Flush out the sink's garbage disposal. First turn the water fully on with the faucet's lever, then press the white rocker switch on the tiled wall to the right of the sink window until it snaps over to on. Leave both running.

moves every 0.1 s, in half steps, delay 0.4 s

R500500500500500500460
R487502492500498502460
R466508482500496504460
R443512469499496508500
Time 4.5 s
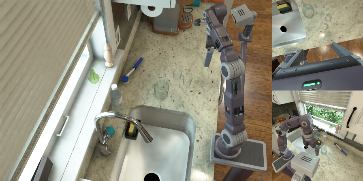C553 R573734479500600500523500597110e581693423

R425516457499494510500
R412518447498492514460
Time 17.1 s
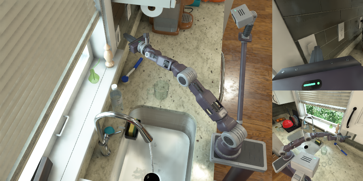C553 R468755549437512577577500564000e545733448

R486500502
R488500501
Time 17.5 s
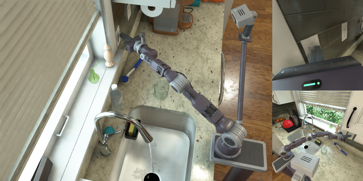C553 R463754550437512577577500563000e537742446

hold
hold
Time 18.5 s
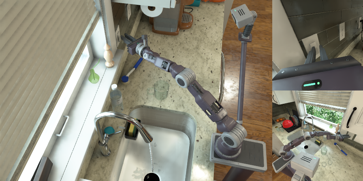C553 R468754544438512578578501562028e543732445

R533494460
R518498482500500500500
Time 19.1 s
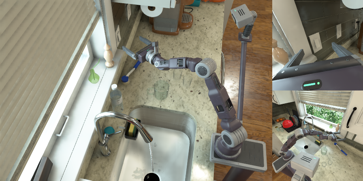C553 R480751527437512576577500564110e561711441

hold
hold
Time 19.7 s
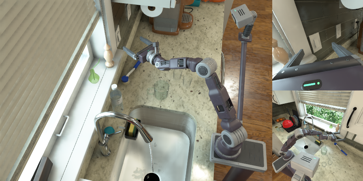C553 R480751527437512576577500564110e562710441

hold
hold
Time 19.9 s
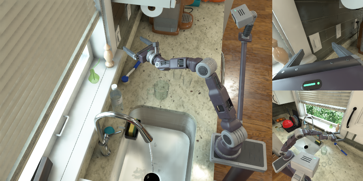C553 R480751527437512577577500564110e562710441

hold
hold
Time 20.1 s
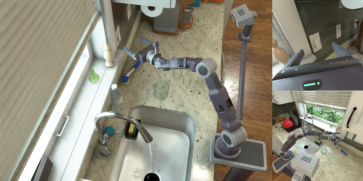C553 R480751527437512577577500564110e562710441

hold
hold
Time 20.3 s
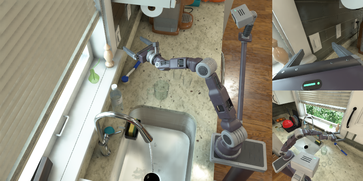C553 R480751527437512577577500564110e562710441

hold
hold
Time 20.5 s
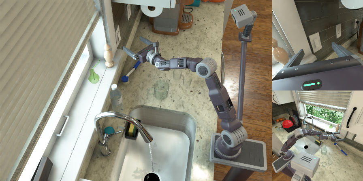C553 R480751527437512577577500564110e562710441

done
